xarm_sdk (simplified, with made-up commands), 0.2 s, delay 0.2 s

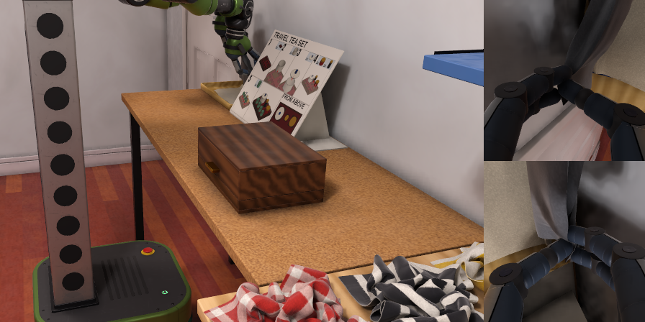R 534 132 886, 55 7 -83, 83 -1 55, 0, tips 0 -1 143, 12 9 147, -12 13 144. L 553 296 938, 55 -6 -83, -83 -2 -55, 0, tips 0 3 140, 12 -2 147, -12 -10 142. Base. Camera -164 -1586 1263, 34 87 -35, 94 -35 3
right.set_servo_cartesian([533.9, 132.0, 886.2, 146.2, -3.8, 91.6])
right.set_gripper_position(0)
right.move_thumb(0.0, -0.7, 143.3)
right.move_index(11.5, 9.3, 147.4)
right.move_middle(-11.5, 13.1, 144.3)
left.set_servo_cartesian([553.4, 295.7, 938.1, -146.3, -3.8, -91.0])
left.set_gripper_position(0)
left.move_thumb(0.0, 2.9, 140.4)
left.move_index(11.5, -1.6, 147.3)
left.move_middle(-11.5, -9.9, 142.2)
base.move(0.0, 0.0, 0.0)

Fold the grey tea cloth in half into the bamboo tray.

right.set_servo_cartesian([531.1, 131.6, 882.3, 147.0, -3.6, 91.6])
right.move_thumb(0.0, 21.2, 128.4)
right.move_index(11.5, -16.5, 134.2)
right.move_middle(-11.5, -1.5, 137.6)
left.set_servo_cartesian([552.9, 295.9, 931.2, -146.5, -3.7, -91.0])
left.move_thumb(0.0, -12.3, 131.2)
left.move_index(11.5, 21.6, 133.9)
left.move_middle(-11.5, -2.9, 139.2)
